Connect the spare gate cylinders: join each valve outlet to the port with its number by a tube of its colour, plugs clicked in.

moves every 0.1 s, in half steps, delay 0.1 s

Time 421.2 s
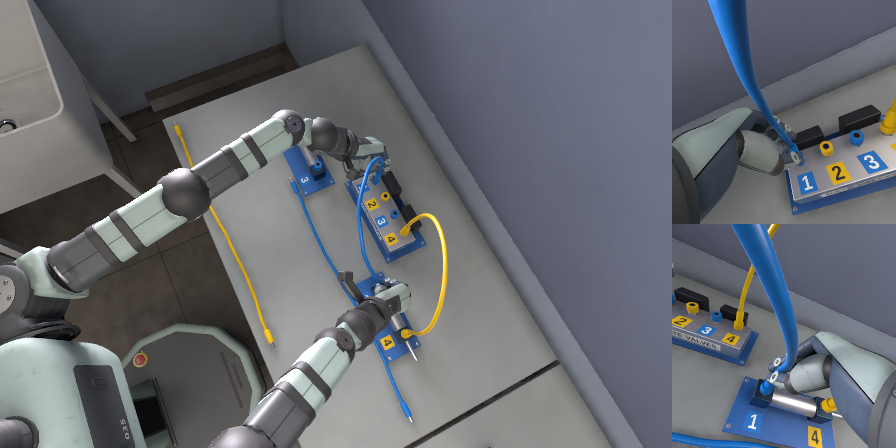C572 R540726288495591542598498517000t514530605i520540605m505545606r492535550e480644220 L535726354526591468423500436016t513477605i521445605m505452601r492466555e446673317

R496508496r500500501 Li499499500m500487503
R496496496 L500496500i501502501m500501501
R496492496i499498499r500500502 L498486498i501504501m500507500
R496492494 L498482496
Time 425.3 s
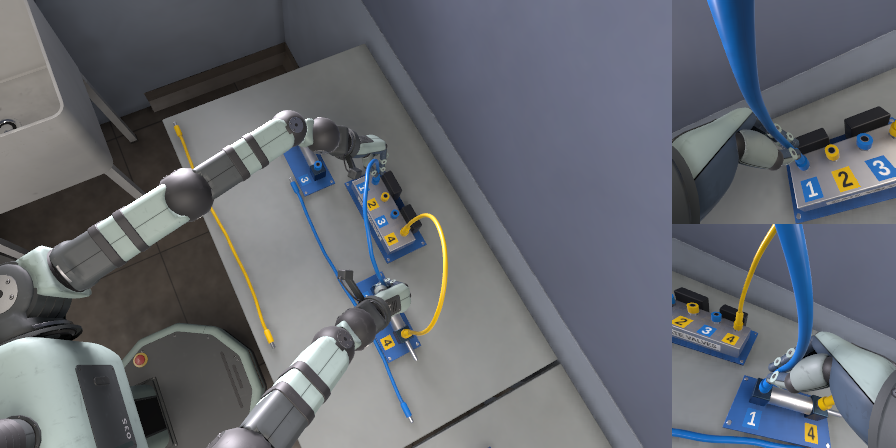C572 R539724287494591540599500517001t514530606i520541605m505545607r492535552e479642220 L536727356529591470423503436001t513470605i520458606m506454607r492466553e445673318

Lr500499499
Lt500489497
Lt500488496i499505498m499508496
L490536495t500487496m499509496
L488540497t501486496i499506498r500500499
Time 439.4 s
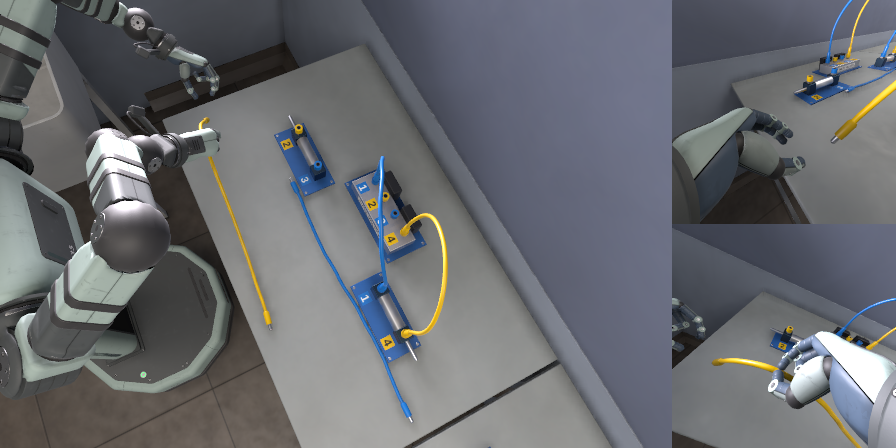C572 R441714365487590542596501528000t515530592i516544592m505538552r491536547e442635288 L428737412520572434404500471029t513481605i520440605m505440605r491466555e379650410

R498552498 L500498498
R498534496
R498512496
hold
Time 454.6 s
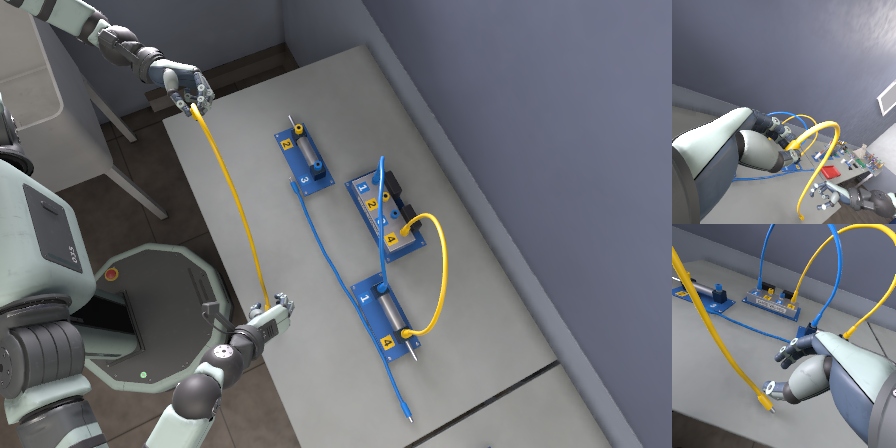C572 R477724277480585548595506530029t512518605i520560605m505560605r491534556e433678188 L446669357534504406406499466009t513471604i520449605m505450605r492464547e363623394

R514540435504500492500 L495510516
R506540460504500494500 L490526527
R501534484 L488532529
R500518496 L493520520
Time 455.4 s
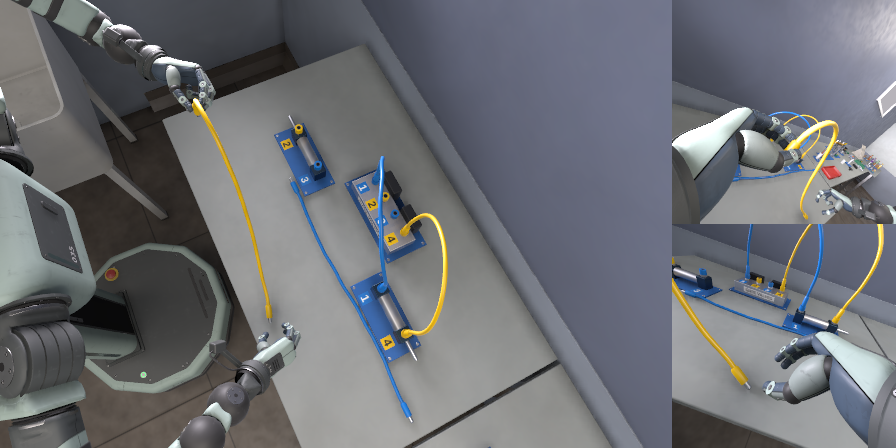C572 R479734266483584551595500531029t512518605i520560605m505560605r491534556e419689182 L445673362534503406406500466009t514471604i520449605m505450605r492464547e363627399

hold
R498498504 L498498504
R496498506 L498498504
hold
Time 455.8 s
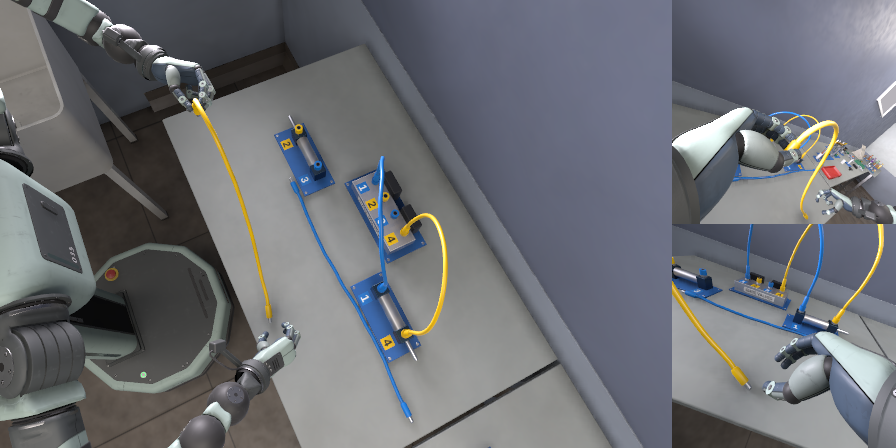C572 R479734267483584551595500531029t512518605i520560605m505560605r491534556e419689182 L445673363534503406406500466009t514471604i520449605m505450605r492464547e363627399

hold
hold
Lt501486495i498508497
hold
R494506506500506498500
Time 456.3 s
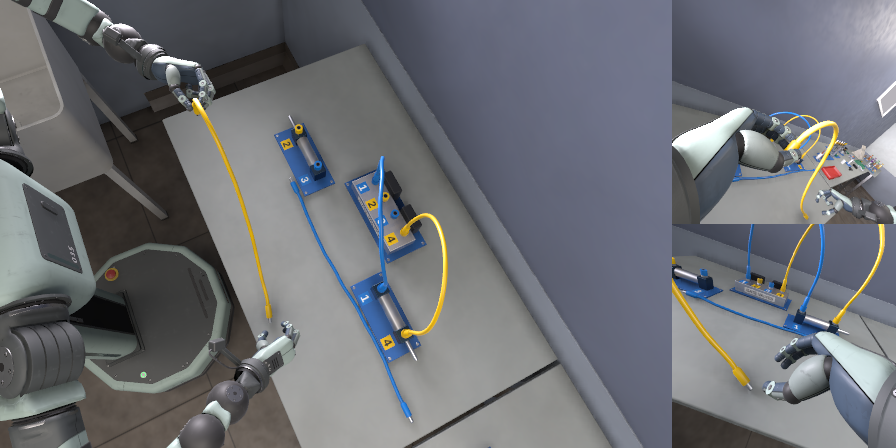C572 R479734267483584551595500531029t512518605i520560605m505560605r491534556e419689182 L445673363534503406406500466008t514471604i520449605m505450605r492464547e363627399

R481526523500516498500
R472538536500524500500
R474538541500520500500
R480532539500512500500
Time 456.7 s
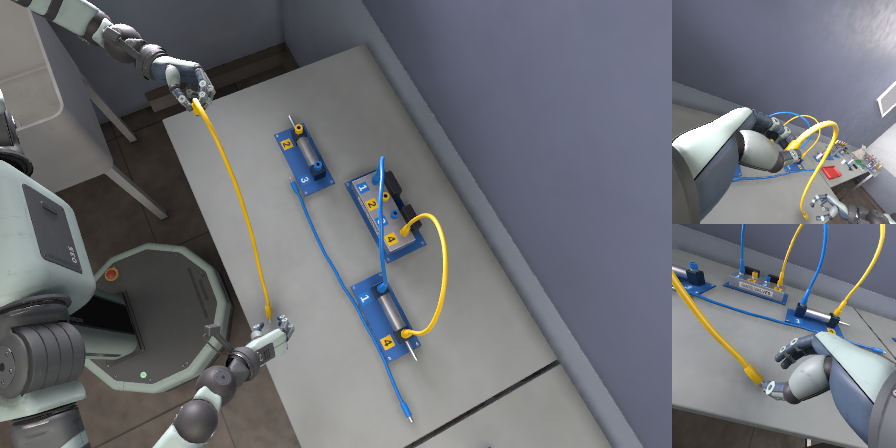C572 R475740273490584553598500519029t512518605i520560605m505560605r491534556e420688182 L445673363534503406406500466008t514471604i519449605m505450605r492464547e363627399

R488526533
R492518526
R495510514
hold
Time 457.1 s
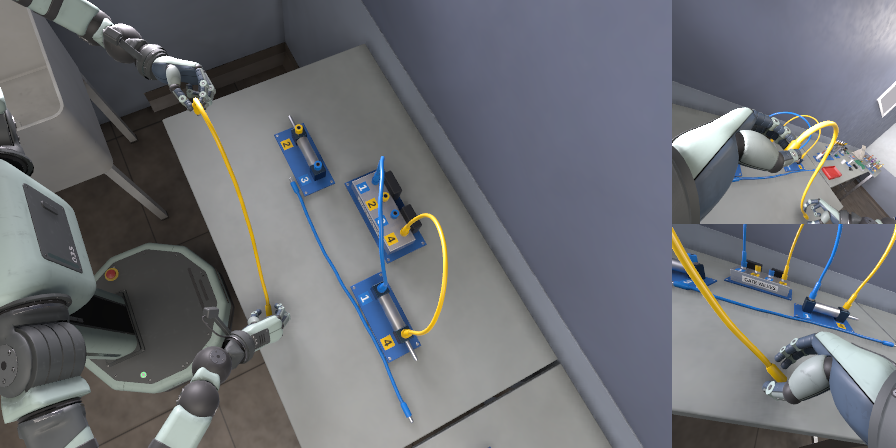C572 R474745279491585553599500516029t512518605i520560605m505560605r491534556e429684186 L445673363534503406406500466008t514471604i519449605m505450605r492464547e363627399

hold
hold
hold
hold
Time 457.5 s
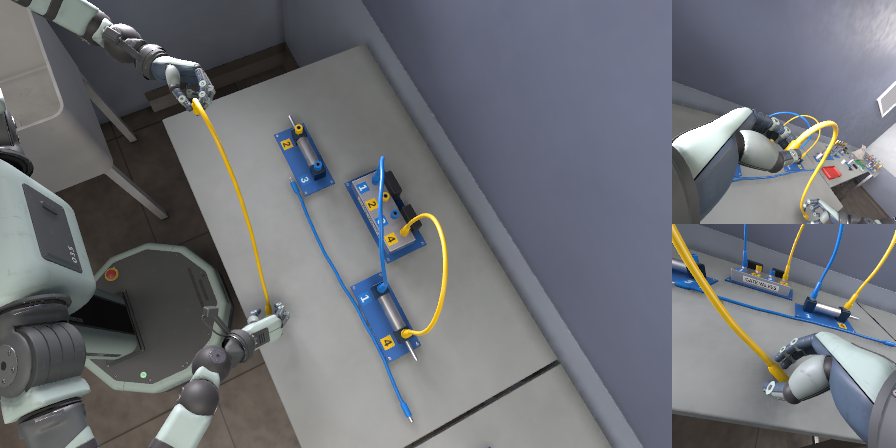C572 R473746279492584553599500516029t512518605i520560605m505560605r491534556e430683186 L445673363534503406406500466008t514471604i519449605m505450605r492464547e363627399

R500498500
hold
hold
R498496500t500502500i500499500m500499500
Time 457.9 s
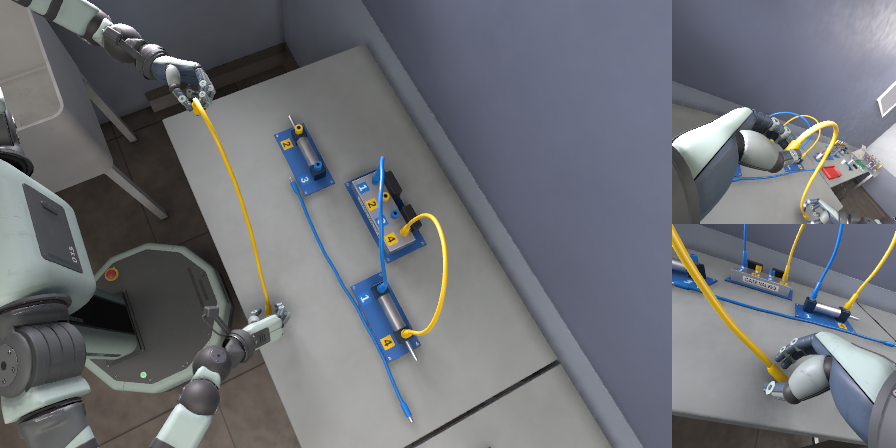C572 R474746279492584553599500516029t512518605i520560605m505560605r491534556e430683186 L445673363534503406406500466008t514471604i519449605m505450605r492464547e363627399

Rt500505500i500496500m500496500
Rt500506500i500495500m500495500
Rt500505500i500495500m500495500 Lt500486495m500505497
Rt500502500i500499500m500499500
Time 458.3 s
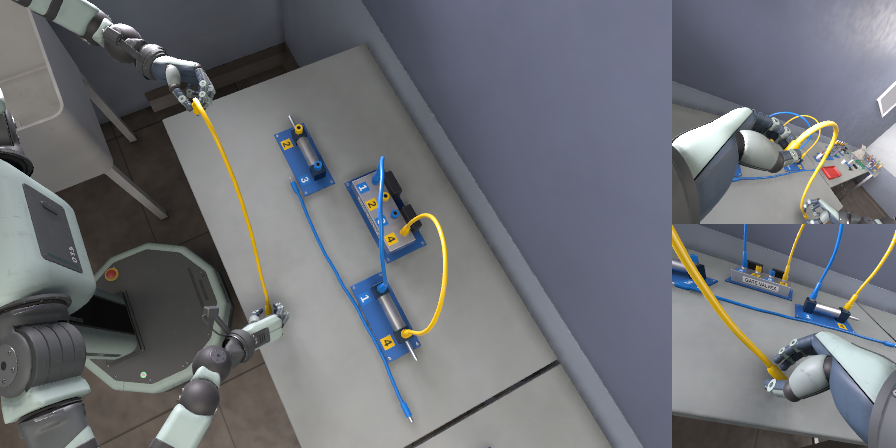C572 R474745279492584553599500516020t512523605i520556605m505556605r491534556e430683186 L445673363534503406406500466008t514471604i519449605m505450605r492464547e363627399

Rt501506498i500497499m500498499r500500498
Rt500501500i500498500m500499500r500500499
Rt500503500m500498500
Rt500505499i499497500m500497500r500500499
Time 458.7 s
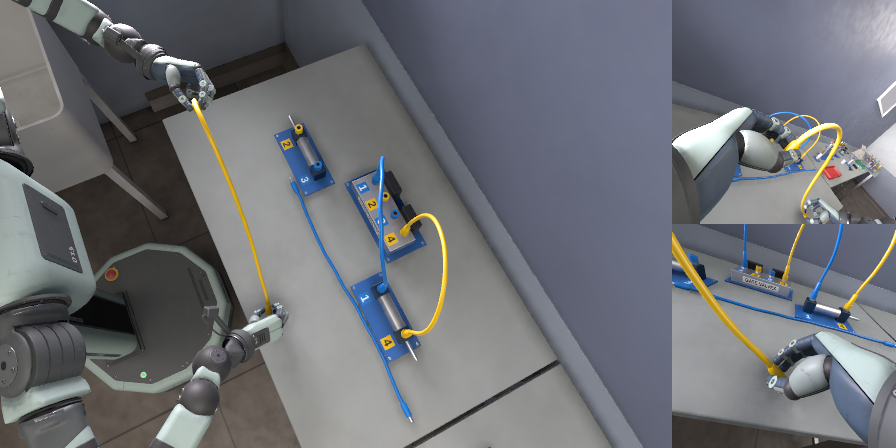C572 R474745279492584553599500516014t513526604i520553605m505554605r491534555e430683186 L445673363534503406406500466009t513471604i519449605m506450605r492464547e363627399

Rt500499500i500500501m501500500r500500501
Ri500501500 Lt501485495i499508497m499507498
Lt501484494i499509497
hold
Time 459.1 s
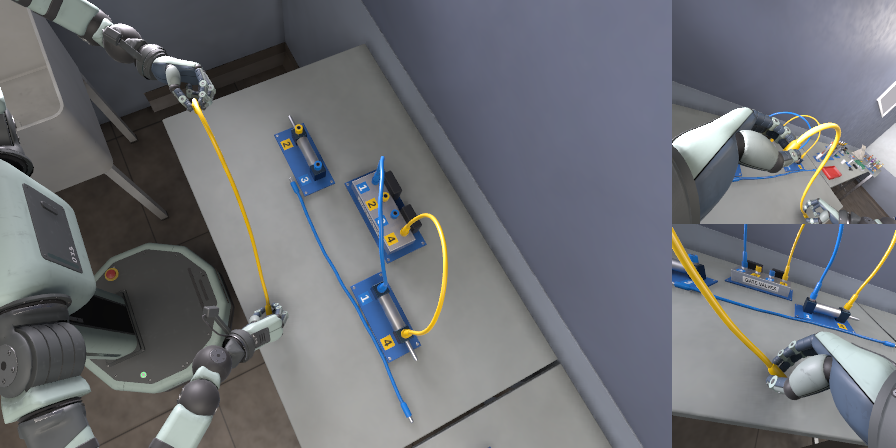C572 R474745279492584553599500516014t513526604i520553606m506553605r491534555e430683186 L445673363534503406406500466009t513471604i520449605m506450605r492464547e363627399

hold
hold
hold
R498500500
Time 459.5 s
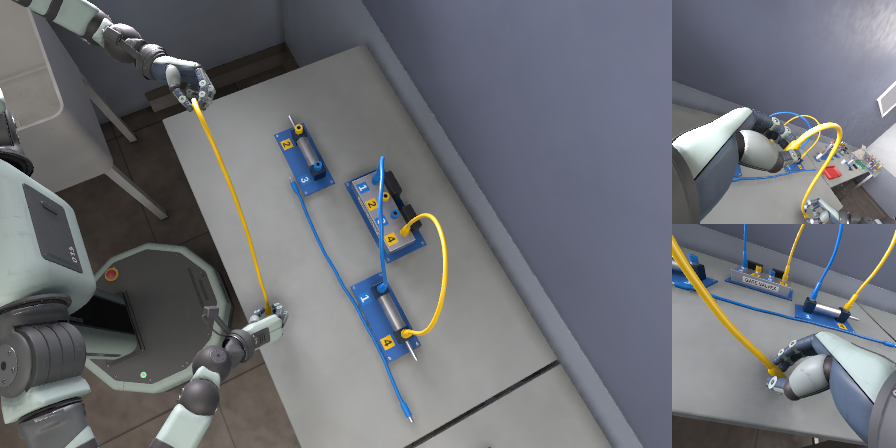C572 R474745279492584553599500516015t513525604i520554605m506553605r491534556e430683186 L445673363534503406406500466008t513471604i520450605m505450605r492464547e363627399

hold
R498500500
R498500500
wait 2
Rt500501500i500499500m499499500
Rt500504500i500495500m499496500
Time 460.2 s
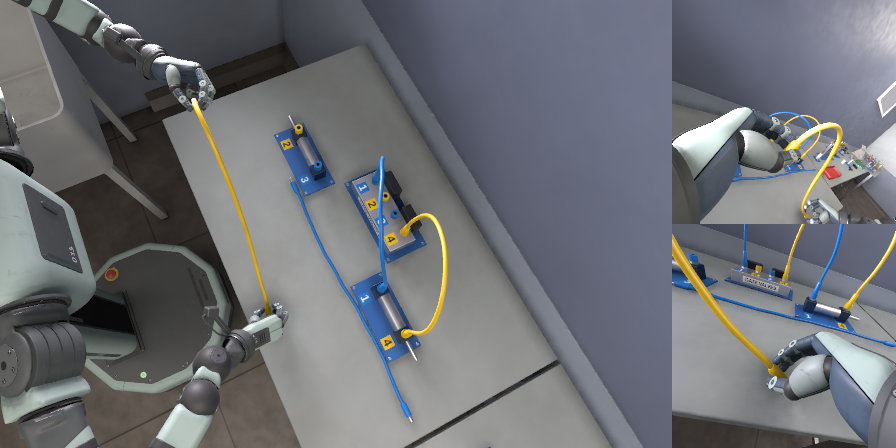C572 R474746279492584553599500516015t513525604i520554605m506553605r491534556e430683186 L445673363534503406406500466008t513471604i520450605m505450605r492464547e363627399

hold
Rt500504500i500495500m500496500
Rt500501500i500499500m501500500 Lt502483494m500507497
Rt501508497i499497498m500497498r500500499
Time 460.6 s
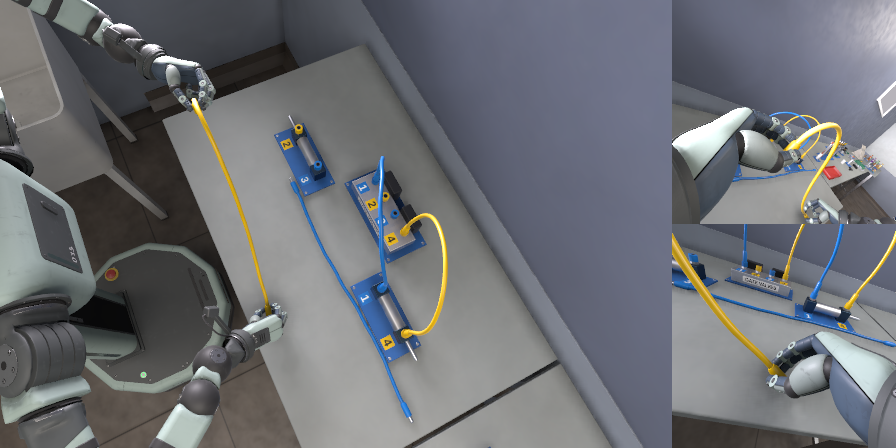C572 R474746279492584553599500516011t513527605i520550606m505550605r491534556e430683186 L445673363534503406406500466008t513471604i520450605m505450605r492464547e363627399

Rt502516494i499493497m500494497r500500497
Rt502519492i498491496m499491496
Rt502518493
Ri498491497r500500498
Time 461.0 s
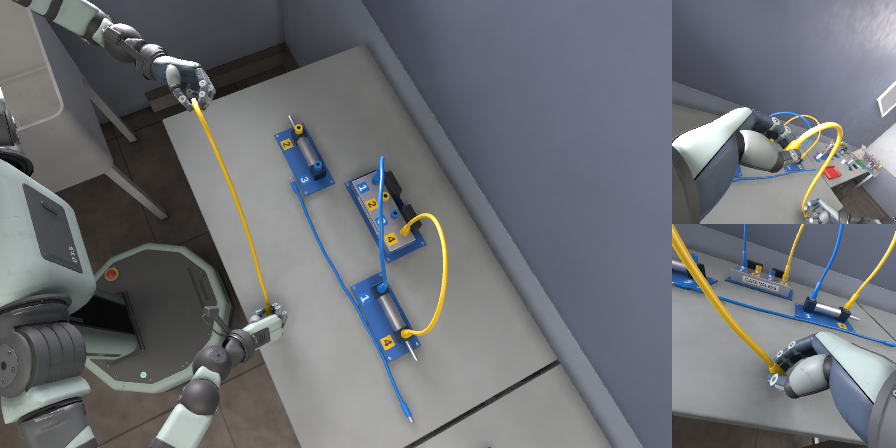C572 R474746279492584553599500516008t513530604i520550605m505550605r491534553e430683186 L445673363534503406406500466008t513470604i520449605m506450605r492464547e363627399

Rr500500498
Rr500500498
Rr500500498
hold
Rt501517494r500501498
Rt501513496i499493498m500494498
